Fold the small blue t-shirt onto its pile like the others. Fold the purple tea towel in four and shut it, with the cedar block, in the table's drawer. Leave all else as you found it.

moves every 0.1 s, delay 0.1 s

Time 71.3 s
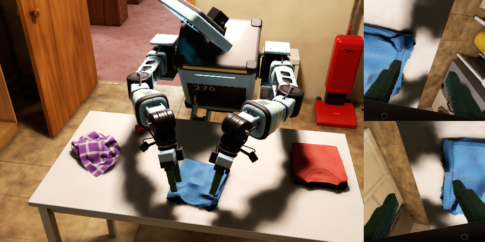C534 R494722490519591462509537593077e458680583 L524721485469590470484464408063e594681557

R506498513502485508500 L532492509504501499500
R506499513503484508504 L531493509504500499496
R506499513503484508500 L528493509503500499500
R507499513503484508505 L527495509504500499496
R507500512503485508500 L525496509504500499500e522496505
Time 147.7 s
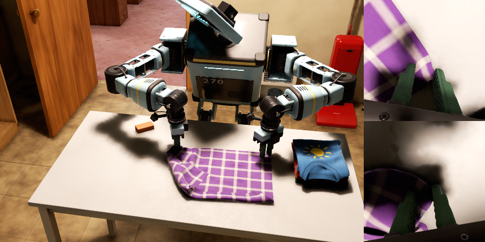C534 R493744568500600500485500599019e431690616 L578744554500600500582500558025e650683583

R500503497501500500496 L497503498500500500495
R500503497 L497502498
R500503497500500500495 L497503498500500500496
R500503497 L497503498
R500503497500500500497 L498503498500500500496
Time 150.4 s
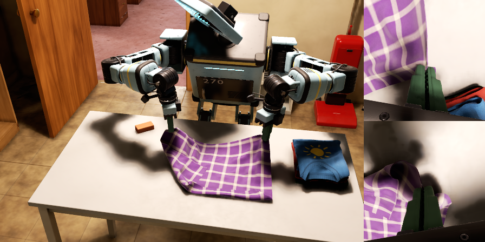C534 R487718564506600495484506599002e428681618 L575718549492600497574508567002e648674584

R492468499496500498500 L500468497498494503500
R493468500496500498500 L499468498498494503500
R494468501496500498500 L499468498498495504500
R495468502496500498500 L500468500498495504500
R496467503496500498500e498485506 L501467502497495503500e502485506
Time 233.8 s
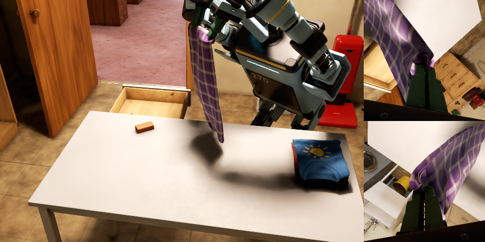C534 R509627594468585458575550544004e511635672 L521627573448585494425451456002e607633576

R489467485494500511500 L487467486494500511500e492490524
R500500499499500501500 L499500500499500501500e501500498
R510530512505500492500 L510530512504500492500
R512542518507500488500e466518511 L514543517507500487500
R514544519508500487500e469520510 L515545518508500486500
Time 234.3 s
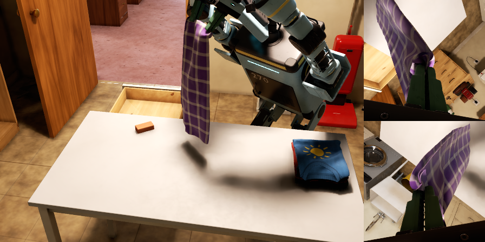C534 R509625593466584457573552544004e516632671 L520625572445583491427447457002e606631579

R516544521508500486500 L516544520509500486500
R515539518507500487500 L515539518508500487500
R504510505503500496500 L505510504502500496500
R492477490497500506500 L492477490496501506500
R488459483493500512500 L487459484493501512500e498483520
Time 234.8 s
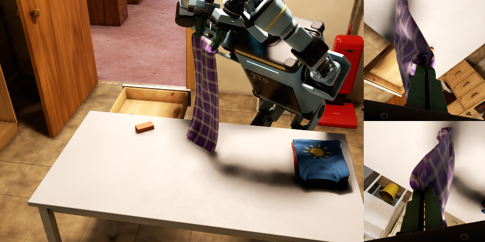C534 R513639599479591464580537547004e503641674 L525639578458591499420463453002e608638570

R486457481492500513500 L485456482492500514500e498482523
R485457481492500513500 L484455481492499514500e495484525
R484457480492500514500 L483456481492500514500e490485531
R492478490496500507500 L491478491496500507500e495494516
R505514506502500497500 L505514506502499497500e505506486
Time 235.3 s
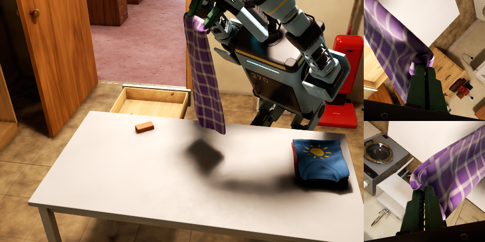C534 R506616590460579453569560541004e520629670 L518617569439579489430440460002e604629584

R512537516506500490500 L512538514506499490500e511513469
R513545518507500487500 L514546517508500486500e508515473
R515544519508500486500 L516544519508501486500
R516544520508500486500e472523508 L517544520508501486500
R514531515507500489500e483515506 L515531515507500488500
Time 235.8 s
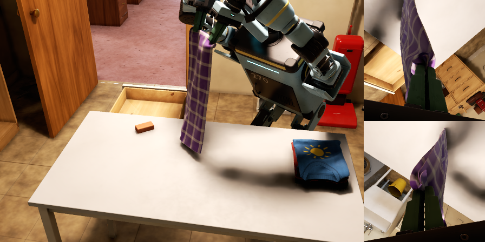C534 R513636598476590462579540546004e507638673 L524636577455589498421459454002e608635572

R507499505e505495500 L507499504
R503472496501500499500e523478496 L502472496500500499500
R502462493499500501500e532472494 L501461494499500502500
R501467493e532477493 L500467494499500502500
R500482496499500501500e520487496 L499482496499500501500
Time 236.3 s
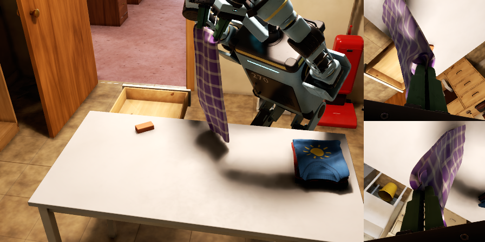C534 R515630599482592466581533547004e511634673 L527629578461592502419467452002e605633578

R499495498e506496500
hold
hold
hold
hold
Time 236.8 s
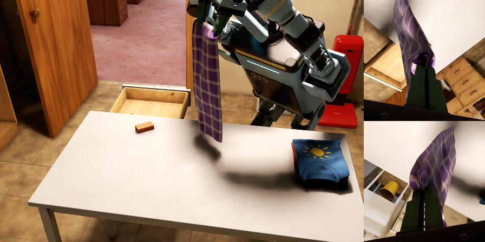C534 R515627598481592466581534547004e516630672 L527627577461592501419466453002e603630583

R501500500 L501500499
R502500499 L502500499
hold
hold
hold
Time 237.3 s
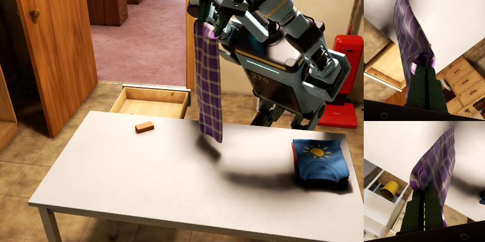C534 R516627598481592465581534547004e517630672 L528627577461592501419466453002e604630582

hold
hold
hold
hold
hold
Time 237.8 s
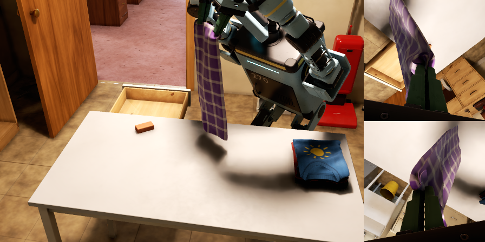C534 R516627598481592465581534547004e517630672 L528627577461592501419466453002e604630582

hold
hold
hold
hold
hold
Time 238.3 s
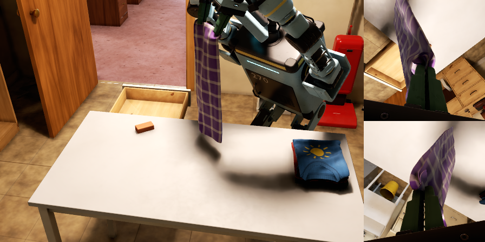C534 R516627598481592465581534547004e517630672 L528627577461592501419466453002e604630582

hold
hold
hold
hold
hold
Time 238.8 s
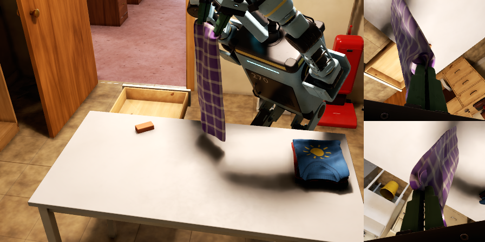C534 R516627598481592465581534547004e517630672 L528627577461592501419466453002e604630582

hold
B500500494
B500500482
B500500470
B500500459
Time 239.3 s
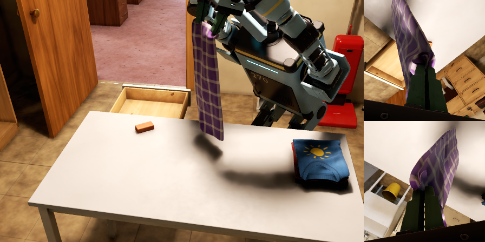C534 R513627601480592466583534544004e516630674 L524627580461592503417466456002e601630583

B499500448
L500500500 B499499439
B499499433
B500500428
B500500425
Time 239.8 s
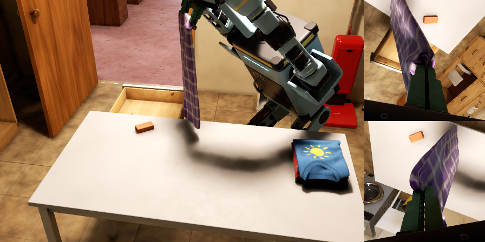C534 R498627627473592471590534525004e517630695 L504627604462592511409466475002e582630589

B500499424
B499499426
B499500429
B499500434
B500500441
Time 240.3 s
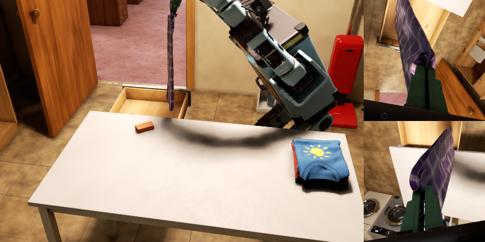C534 R488627663466592480594534499004e525630723 L487627639467592521406466501002e558630603

B500499451
B500499461
B500500472
B500500484
hold
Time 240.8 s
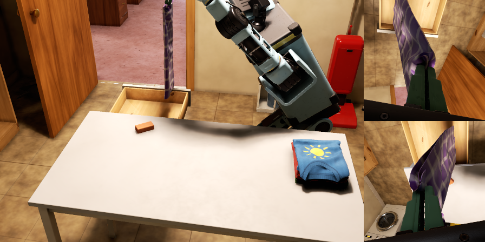C534 R487627684463592485593534484004e534630739 L482627660470592526407466515002e545630615

hold
hold
hold
hold
hold
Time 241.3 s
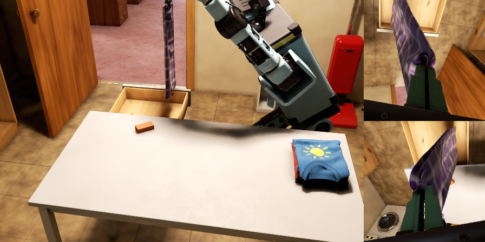C534 R487627684463592486593534484004e535630740 L482627660470592526407466515002e544630616

hold
hold
hold
hold
hold
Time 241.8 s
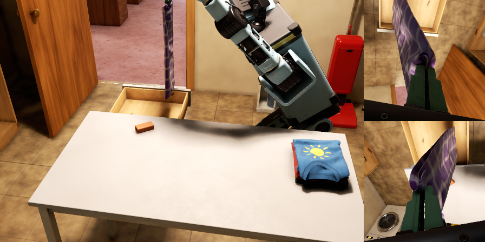C534 R487627684463592486593534484004e535630740 L482627660470592526407466515002e544630616

hold
hold
hold
hold
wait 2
R500505500 L500506500
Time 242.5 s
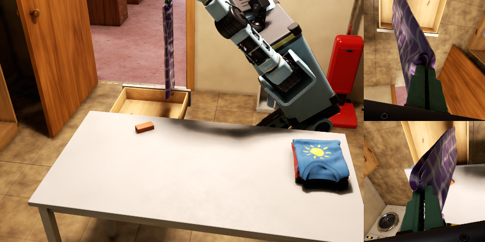C534 R487627684463592486593534484004e535630740 L482627660470592526407466516002e544630616

R500511500500500499500 L500512500500500499500
R500516500500500498500 L500517499500500498500
R500519500499500498500 L500521499500501498500
R500521500499500498500 L500523499500501498500
R500521500500500498500 L500523500500500498500
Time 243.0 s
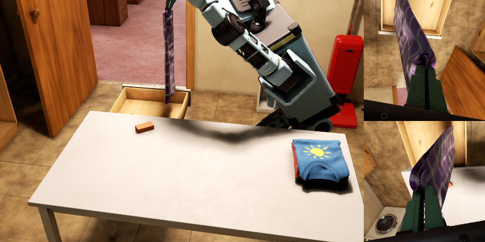C534 R487635684465593485593532484004e531634744 L482635660472593526407468516002e541634609

R500520500500500498500 L501522500499500498500
R501520500499501498500 L501522499499501498500
R501520500499501497500 L500522500500501497500e496509488
R500520500 L500522500
R500521499500500498500e495509509 L501522499500500498500
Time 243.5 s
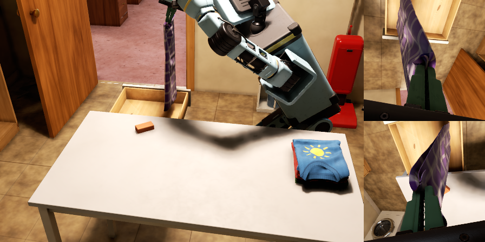C534 R487646684469594484594528483004e526641750 L483647660476594525406472517002e538641601

R500521500500500498500 L500522499499500498500
R500520500500500498500 L500523500499500498500
R500519500499500498500 L500521500500500498500
R500516500499500498500 L500517499500500498500
R500511500 L501512499
